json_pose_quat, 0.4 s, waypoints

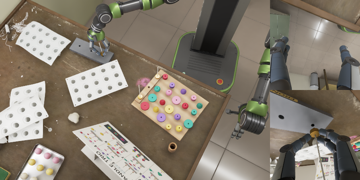R 423 -594 64, 35 24 -91, -34 93 12, 16, tips 0 -18 145, 12 18 147, -12 12 146. L 627 163 94, 0 0 -100, -100 0 0, 126, tips 0 75 145, 12 -74 147, -12 -74 147. Camera 1074 -136 1357, -35 -16 -92, -28 96 -6
{"right": {"position": [0.423, -0.594, 0.064], "rotation": [0.196, -0.156, 0.964, 0.092], "gripper": 0.016, "thumb": [0.000, -0.018, 0.145], "index": [0.012, 0.018, 0.147], "middle": [-0.012, 0.012, 0.146]}, "left": {"position": [0.627, 0.163, 0.094], "rotation": [0.000, -0.708, 0.706, 0.001], "gripper": 0.126, "thumb": [0.000, 0.075, 0.145], "index": [0.012, -0.074, 0.147], "middle": [-0.012, -0.074, 0.147]}}

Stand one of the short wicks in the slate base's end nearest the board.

{"right": {"position": [0.422, -0.595, 0.048], "rotation": [0.196, -0.153, 0.964, 0.090], "gripper": 0.001, "thumb": [0.000, -0.015, 0.144], "index": [0.012, 0.011, 0.145], "middle": [-0.012, 0.012, 0.145]}, "left": {"position": [0.628, 0.163, 0.093], "rotation": [0.000, -0.707, 0.707, 0.001]}}
